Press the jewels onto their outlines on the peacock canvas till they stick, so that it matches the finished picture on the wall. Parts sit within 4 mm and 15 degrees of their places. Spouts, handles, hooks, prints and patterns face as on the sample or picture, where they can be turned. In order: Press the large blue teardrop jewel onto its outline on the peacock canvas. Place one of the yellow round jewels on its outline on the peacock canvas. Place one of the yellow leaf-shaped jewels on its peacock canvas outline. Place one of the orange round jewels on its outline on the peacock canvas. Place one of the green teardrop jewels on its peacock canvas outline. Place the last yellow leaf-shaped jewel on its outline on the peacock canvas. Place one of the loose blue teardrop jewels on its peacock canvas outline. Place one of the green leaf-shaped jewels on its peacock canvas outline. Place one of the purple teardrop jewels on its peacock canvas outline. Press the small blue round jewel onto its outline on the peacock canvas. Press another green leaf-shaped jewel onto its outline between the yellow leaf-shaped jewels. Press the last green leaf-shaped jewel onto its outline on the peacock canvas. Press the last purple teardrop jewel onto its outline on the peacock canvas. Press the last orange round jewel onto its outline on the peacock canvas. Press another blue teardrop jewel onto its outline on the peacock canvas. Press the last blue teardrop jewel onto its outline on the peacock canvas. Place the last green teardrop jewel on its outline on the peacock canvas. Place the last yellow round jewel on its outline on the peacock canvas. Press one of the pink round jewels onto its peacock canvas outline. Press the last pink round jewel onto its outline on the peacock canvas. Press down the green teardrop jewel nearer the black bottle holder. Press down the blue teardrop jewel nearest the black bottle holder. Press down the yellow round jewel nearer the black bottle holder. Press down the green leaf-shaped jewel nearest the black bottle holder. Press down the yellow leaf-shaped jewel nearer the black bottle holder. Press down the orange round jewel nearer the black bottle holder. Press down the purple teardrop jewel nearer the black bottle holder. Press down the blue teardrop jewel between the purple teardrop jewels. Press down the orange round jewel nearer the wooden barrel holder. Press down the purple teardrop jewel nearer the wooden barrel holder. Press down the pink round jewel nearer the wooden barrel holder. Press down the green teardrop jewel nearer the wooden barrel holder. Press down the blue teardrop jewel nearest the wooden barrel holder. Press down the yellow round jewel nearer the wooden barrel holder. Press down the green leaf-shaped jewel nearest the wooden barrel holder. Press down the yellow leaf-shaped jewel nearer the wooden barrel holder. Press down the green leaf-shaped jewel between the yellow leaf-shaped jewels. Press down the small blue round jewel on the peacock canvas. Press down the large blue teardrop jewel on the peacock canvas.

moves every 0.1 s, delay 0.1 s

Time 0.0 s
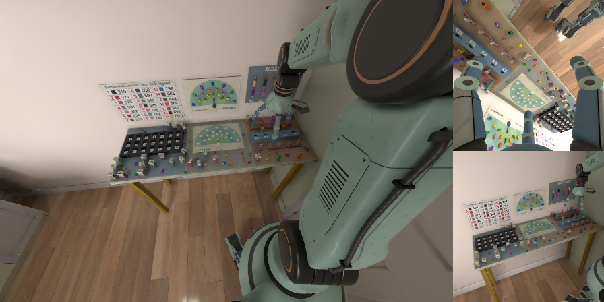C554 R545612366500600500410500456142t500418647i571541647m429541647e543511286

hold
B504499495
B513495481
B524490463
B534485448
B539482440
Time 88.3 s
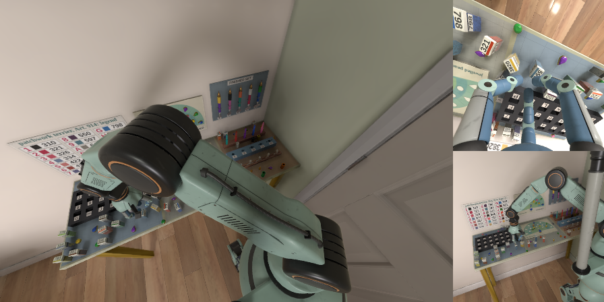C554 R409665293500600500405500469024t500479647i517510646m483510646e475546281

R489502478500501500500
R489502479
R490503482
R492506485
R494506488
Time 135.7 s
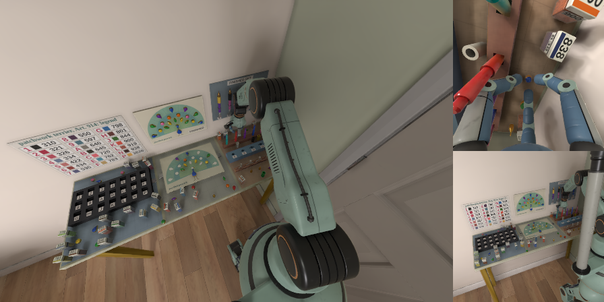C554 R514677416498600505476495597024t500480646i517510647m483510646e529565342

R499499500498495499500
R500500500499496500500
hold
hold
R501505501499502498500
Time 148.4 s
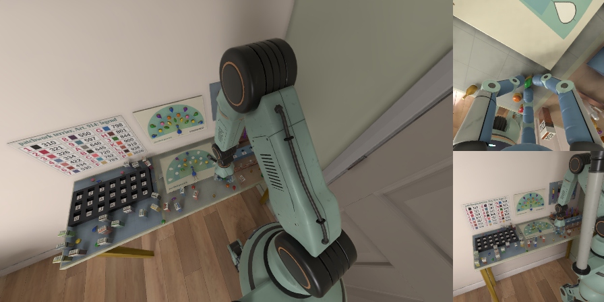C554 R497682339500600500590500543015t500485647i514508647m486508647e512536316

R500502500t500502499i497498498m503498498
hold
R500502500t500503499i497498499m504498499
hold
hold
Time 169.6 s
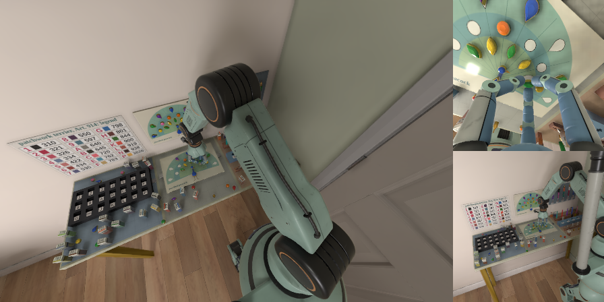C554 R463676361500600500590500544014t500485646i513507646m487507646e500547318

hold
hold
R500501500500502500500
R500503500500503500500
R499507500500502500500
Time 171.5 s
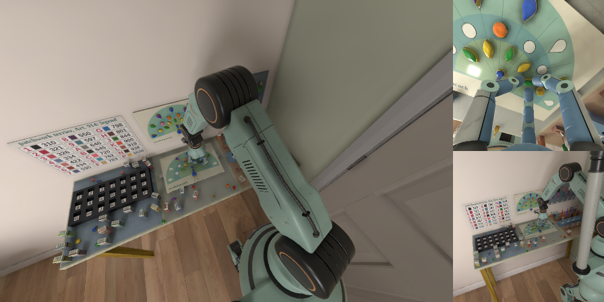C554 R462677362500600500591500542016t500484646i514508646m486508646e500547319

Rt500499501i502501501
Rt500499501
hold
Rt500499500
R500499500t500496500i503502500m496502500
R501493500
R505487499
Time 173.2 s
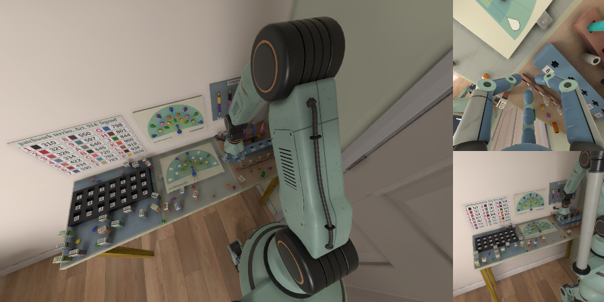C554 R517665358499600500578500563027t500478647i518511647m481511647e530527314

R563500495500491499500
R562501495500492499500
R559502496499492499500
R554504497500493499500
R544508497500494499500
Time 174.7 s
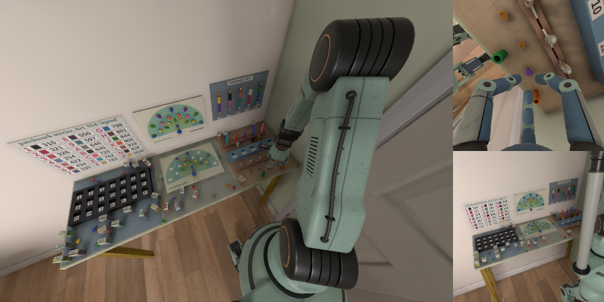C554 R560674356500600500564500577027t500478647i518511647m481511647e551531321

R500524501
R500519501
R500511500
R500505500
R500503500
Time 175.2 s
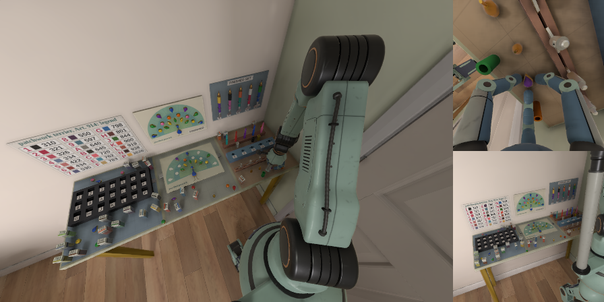C554 R560682356500600500564500577027t500478647i518511647m481511647e551537327

hold
Ri501500500
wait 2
R500502500t500505500i496498500m504498500
hold
R500501500
Rt500505500i496497500m504497500
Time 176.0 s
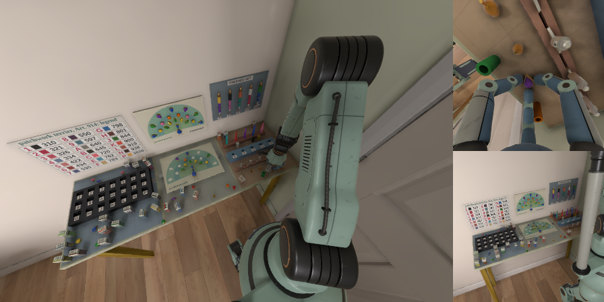C554 R560682356500600500564500577020t500482647i515509646m484509646e552537327

Rt500505500m504498500
Rt500503499i497498499m503498499
R501502501t500503498m503498498
R501503500t500504498i496498498m504498498
Rt500504499i497498499m503499499
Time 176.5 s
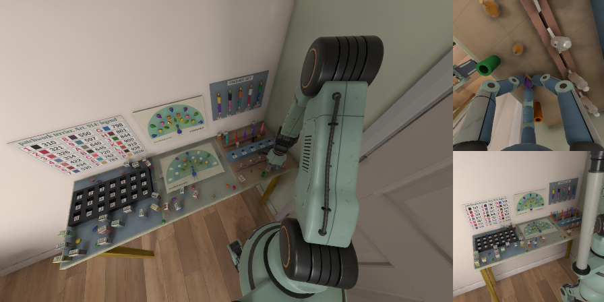C554 R560682356500600500564500577015t500483646i513507646m487507646e552537327

hold
R501501501
hold
R501500500
R500498500
R500497500
R500497500i496498498m503498499
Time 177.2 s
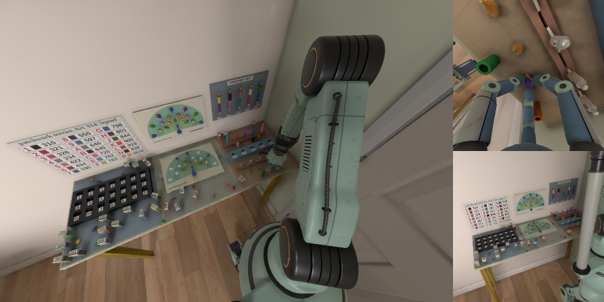C554 R560681356500600500564500577015t500484647i513508647m487508646e551536326

R500498500
hold
R500499500
hold
hold
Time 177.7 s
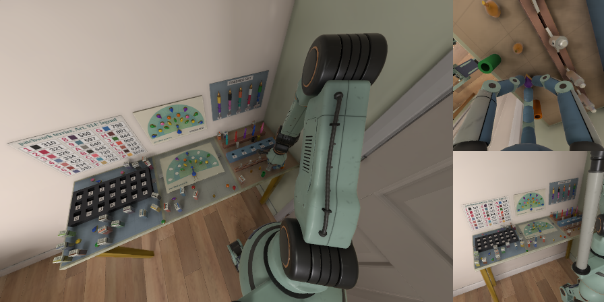C554 R560680356500600500564500577015t500484647i513508646m486508647e551536325

hold
R500493500
R499484500500499500500
R494472501500497500500
R487466502500495500500
R475472506499490500500
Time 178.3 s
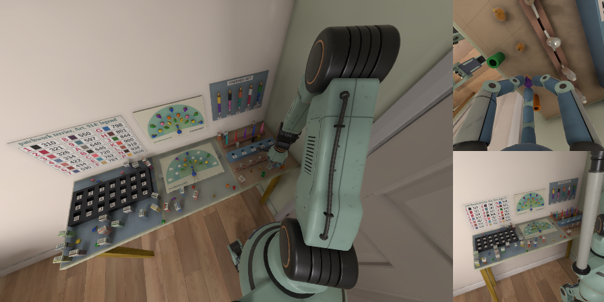C554 R558671356500600500562500579015t500484647i513508646m486508647e549528318

R462482510499485500500
R453491513500482500500
R447497513500479500500
R445500514500478501500
R444501514500478501500
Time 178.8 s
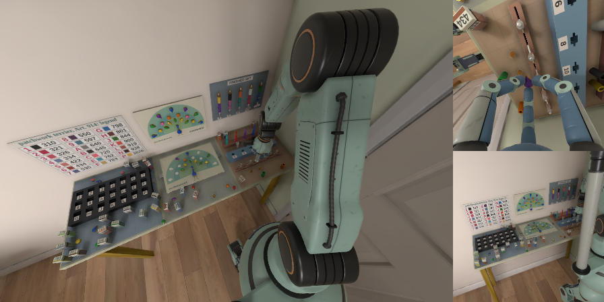C554 R531664363501600500529500596015t500484647i513508646m486508647e536528316

R444500514500478501500
R444500514500478501500i497497498m504498498
R445500514500478501500
R445500514500478501500
R445500515500479501500
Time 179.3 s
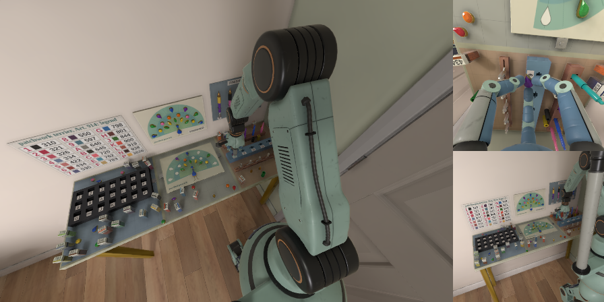C554 R500664370501600500487500599014t500484647i513507646m487508646e521534318

R444500515500478500500
R445502514500478500500
R446504514500479501500
R447508514500479501500
R452512512501481501500
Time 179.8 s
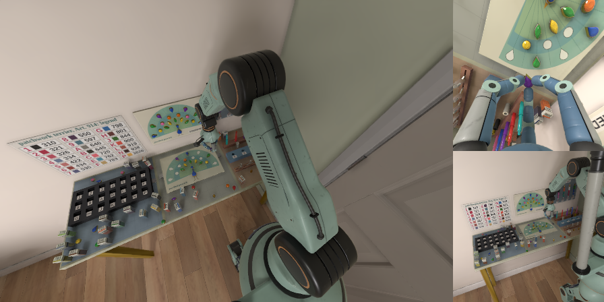C554 R470666377501600499448501586014t500484647i513507646m487508646e506546322

R462518509501485501500
R474521507500490501500
R487518504500495501500
R496512501
R500506500
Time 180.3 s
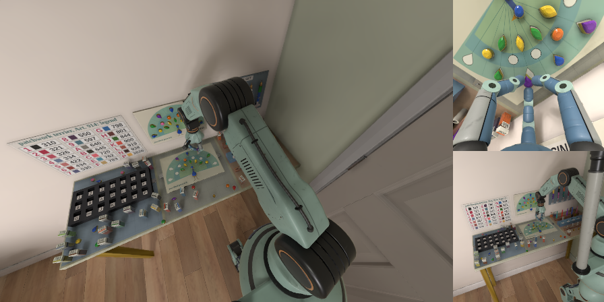C554 R457676380500600500435501576014t500484647i513507646m487508646e499558326

R500503500
hold
hold
hold
R500501501
R500503501
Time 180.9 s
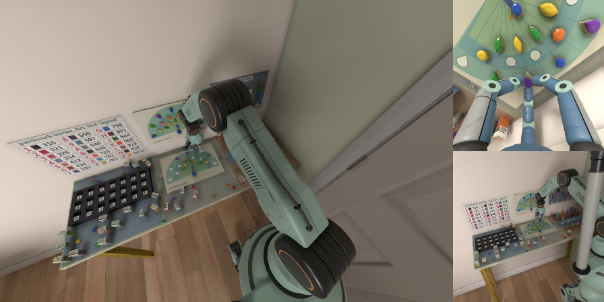C554 R457676380500600500435500576014t500484647i513507646m487508646e499559326

R500508500
R500511500
R500510500
R500506500
R500503500
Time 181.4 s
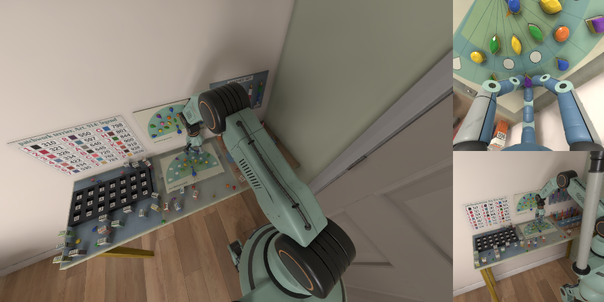C554 R457680380500600500435500576014t500484647i513507646m487508646e498561327

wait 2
R500502500t500501499i498499499m502499499
R500500500t500501500i500500501m500500501
Rt500498500i502501500m498501500
R500499500t500497500i503501500m497502500
R500495500
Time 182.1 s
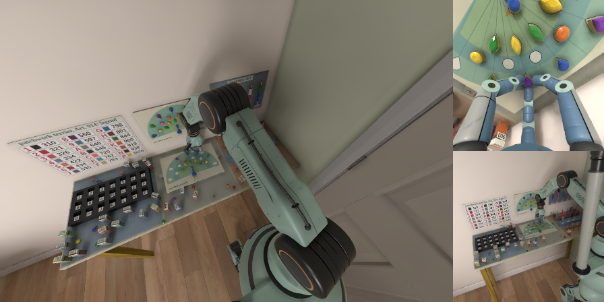C554 R457680380500600500435500576018t500483647i515508646m485508647e498561327

R500491500
R500492500i501501500
R500496500
R500498500
hold
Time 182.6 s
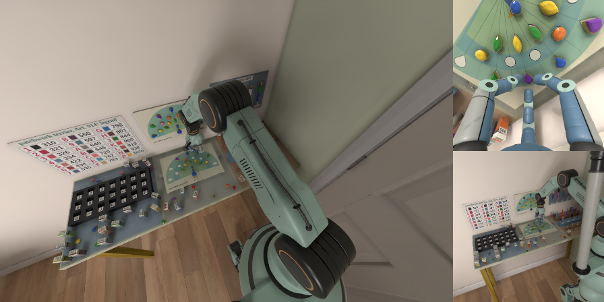C554 R457677380500600500435500576022t500481647i516509646m484510647e499559326

hold
hold
R501494499t500497500i502501500m498501500
R503487496
R511480487500502500500t500498500i502501500m498501500
R520476476500505500500
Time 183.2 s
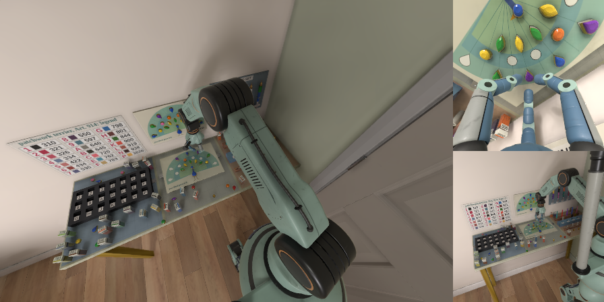C554 R458673379500600500435500576025t500479647i518510646m482510647e501553324

R530480464500508500500
R536487456500509500500
R538493453499510499500
R539497453499510499500
R539500454499510499500
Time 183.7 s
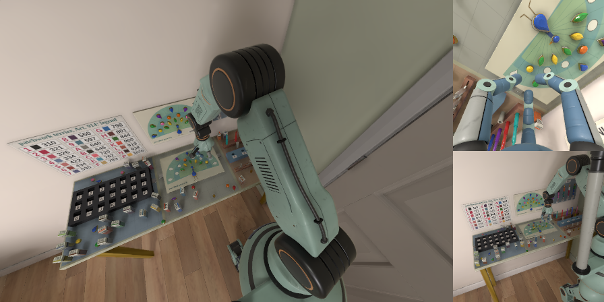C554 R476665358500600501448499585027t500478647i519510647m482511647e511533312

R539501453499510500500
R537502456500509500500
R533504460500508499500
R526508468499507499500
R520512476499505499500
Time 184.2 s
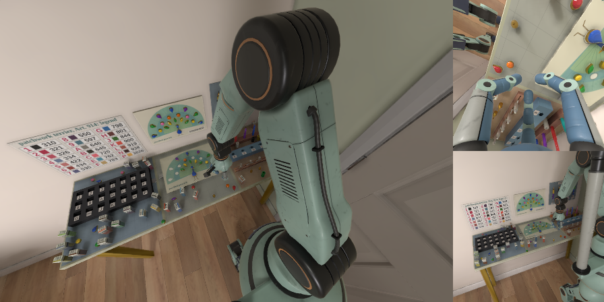C554 R497666334500600501463499593027t500478647i519510647m482511647e519524304

R512512486499503500500
R505509494
R501505499
R500502500
R500501500
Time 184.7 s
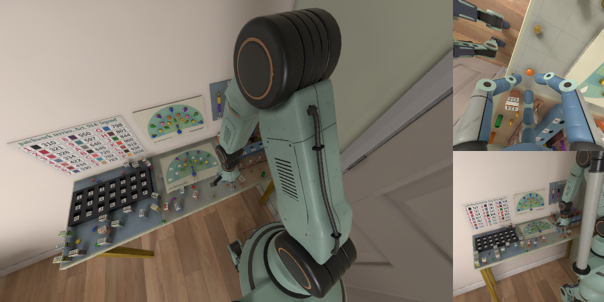C554 R501671329500600500467500594027t500478647i519510647m482511647e518525305

hold
hold
R499506501
R499513501500501499500
R499520501
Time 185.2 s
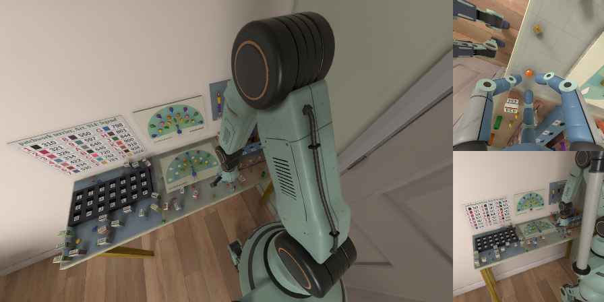C554 R501674329500600500468500595027t500478647i519510647m482511647e516527308

R499524501
R500519500
R500511500
R500505500
R501503500
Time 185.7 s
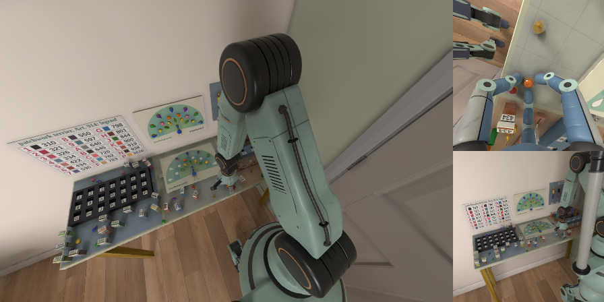C554 R501682329500600500468500595027t500479646i519510646m482511646e512534314

hold
hold
Rt500504500i496498500m504498500
R500501500
Rt500505500
Rt500505500i496498500m504497500
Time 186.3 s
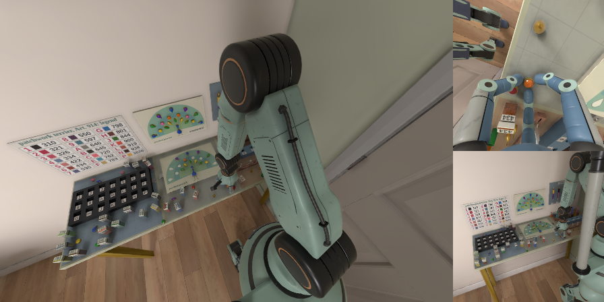C554 R501682329500600500468500595020t500482646i516509646m484509646e512534313

Ri496498500m504497500
Rt500501500i499499500m501499500
R500502502t500503499i498498499m502498499
Rt500504498i497498498m503498498
R500503501t500504499
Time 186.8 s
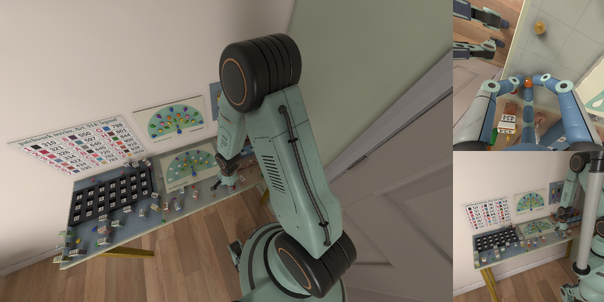C554 R501682329501600500468501595015t500484646i514508646m487507646e512534314

Ri497499499
R500501502
R500500502
R500499502
R500498501
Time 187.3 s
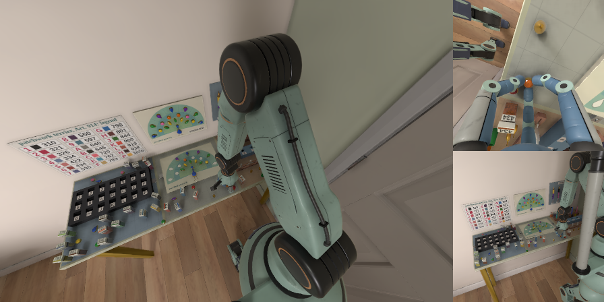C554 R501682329501600500468500595014t500485647i513508646m487508646e513533313

R500497500
R500497500
R500498500
R500499500
hold
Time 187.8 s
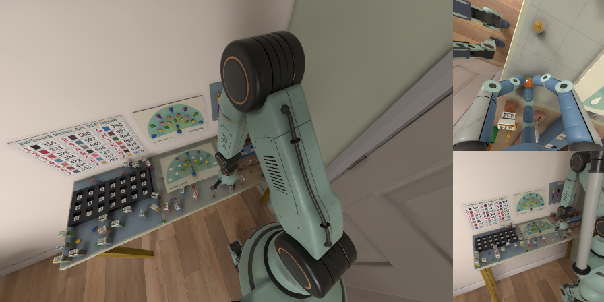C554 R501680329501600500468500595014t500485647i513508646m487508646e513532313

hold
R500493500
R500485500
R499475501
R496470503500501500500
R488474509
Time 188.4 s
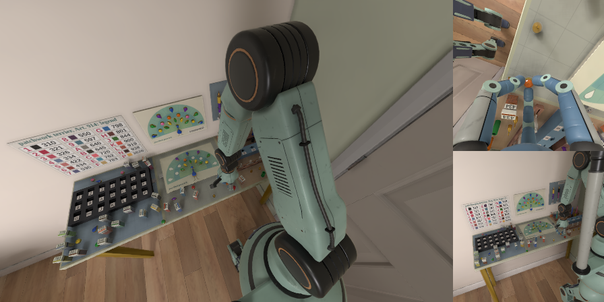C554 R500670330500600500469500595014t500485647i513508646m487508646e518525305

R479484517500501500500
R469493527500502500500
R460498535i497498499m503499500
R455500539500502500500
R453500539500503501500
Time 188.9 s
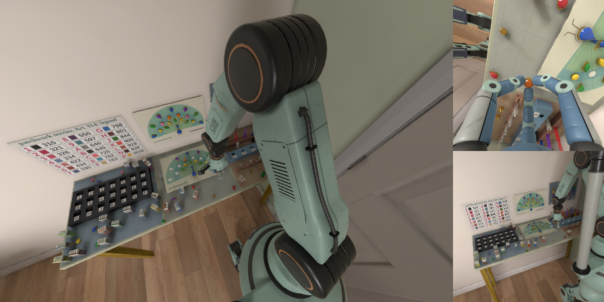C554 R484666343501600500471500596015t500485647i513508646m487508647e512530308

R452501540500503501500m503499498
R454503539
R457507537500502500500
R461510533
R469515526501501501500
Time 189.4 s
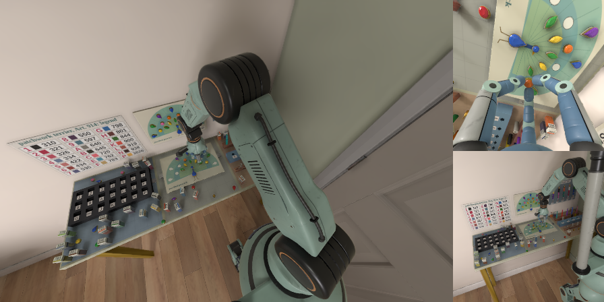C554 R459668364501600499476501597014t500485647i513508647m487508646e499547318

R479518518501501501500
R489516510501501501500
R497510504
R500505501
R500502501
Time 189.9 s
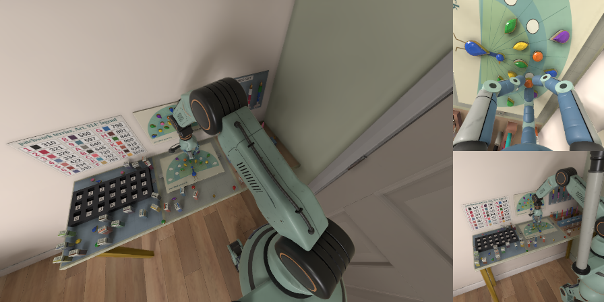C554 R451676370501600500477501597014t500485647i513508647m487508646e495556321

R500501500
hold
hold
R500502500
R500504500
R500508500
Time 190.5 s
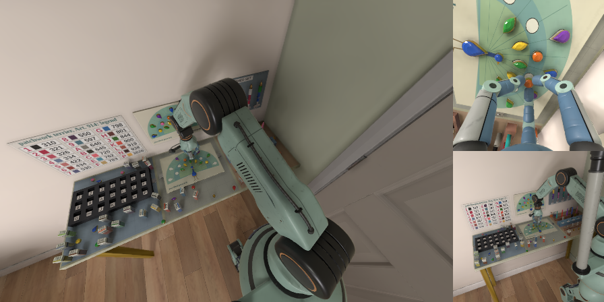C554 R451677371500600500477500597014t500485647i513508647m487508646e495556321

R500511500
R500509500
R499506501
hold
hold
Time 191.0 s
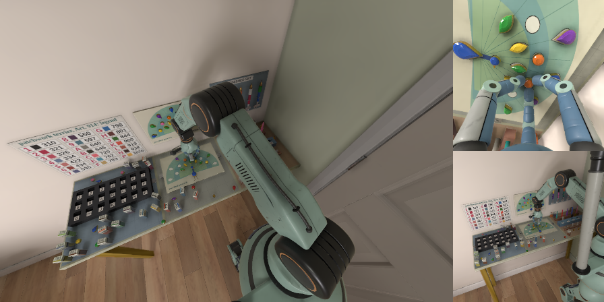C554 R450680371500600500477500597014t500485647i513508646m487508646e494559323

R500501500t500501499i498499499m501499499
R500500500t500499500i500499500m501500500
Rt500498500i502501500m498501500
R500499500t500497500i503502500m497502500
R500495500
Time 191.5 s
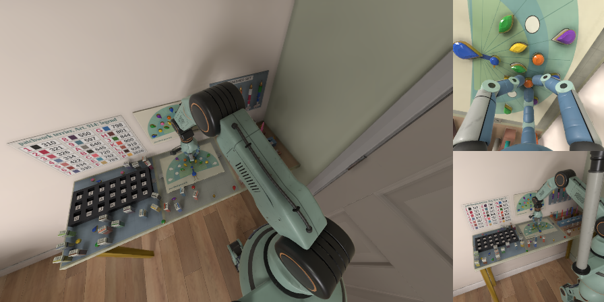C554 R451680371500600500477500597018t500483647i515509647m486509646e494558322

R500490500t500498500m499501500
R500491500m499500500
hold
R500499500
hold
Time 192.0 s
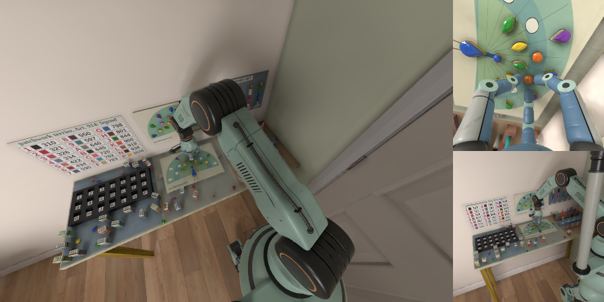C554 R451677371500600500477500597022t500481647i516510647m484510646e495556321

hold
hold
R500493500t500497500i502501500m498501500
R500483500
R500473500t500498500
R500469499
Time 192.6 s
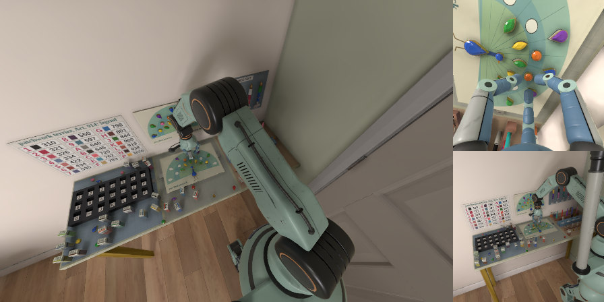C554 R451672371500600500477500597026t500479647i518511647m482510646e496552320

R500475499
R500484500
R500493500
hold
hold
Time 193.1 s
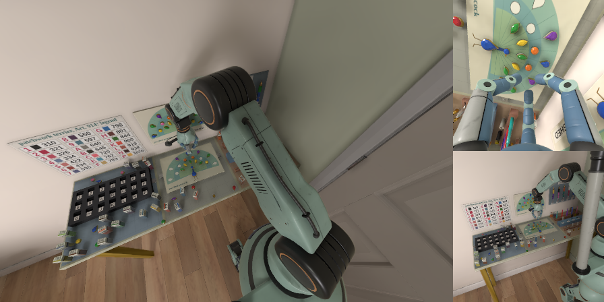C554 R451662370500600500477500597026t500478647i518511647m482511646e498548318

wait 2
B500503500
B500506500
R499500500 B500508500
B500511500
B500514500
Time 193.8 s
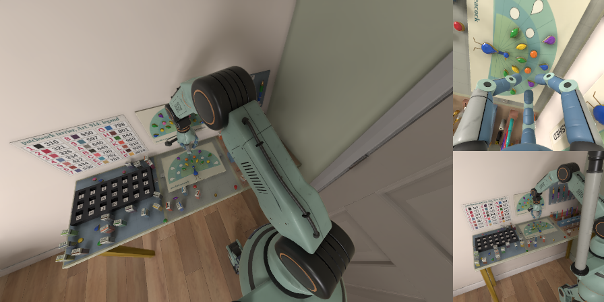C554 R450662371500600500477500597026t500478647i518511647m482511646e498548318

B500516500
B500518500
B501521500
B501523500
B500525500
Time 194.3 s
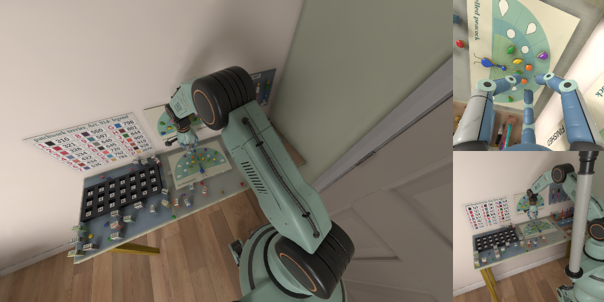C554 R451662371500600500477500597026t500478647i518511647m482511646e498548318

B500527500
B500529499
B500531499
B500533500
B501534500
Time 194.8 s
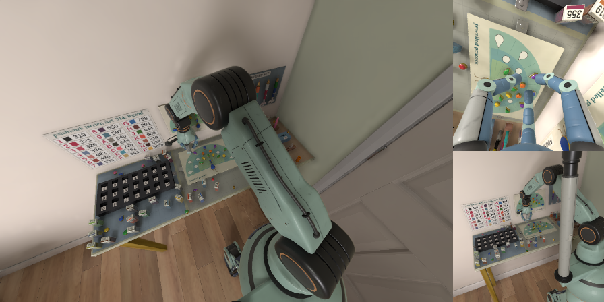C554 R451662371500600500477500597026t500478647i518511647m482511646e500548318

B501536500
B500537500
B500537500
B500538500
B501539500
